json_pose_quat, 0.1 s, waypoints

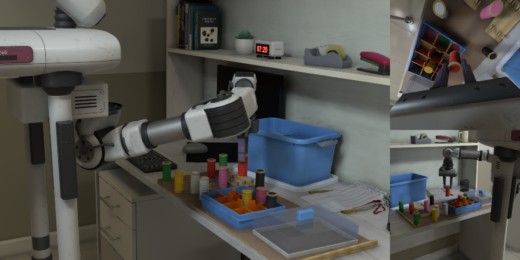R 703 14 159, 1 0 -100, 70 71 1, 30. Base. Camera -170 -1272 579, 47 86 -22, 88 -48 1
{"arm": {"position": [0.703, 0.014, 0.159], "rotation": [0.006, 0.381, 0.925, 0.001], "gripper": 0.030}, "base": [0.000, 0.000, 0.000]}

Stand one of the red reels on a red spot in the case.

{"arm": {"position": [0.703, 0.014, 0.129], "rotation": [0.006, 0.380, 0.925, -0.001], "gripper": 0.027}, "base": [0.000, 0.000, 0.001]}
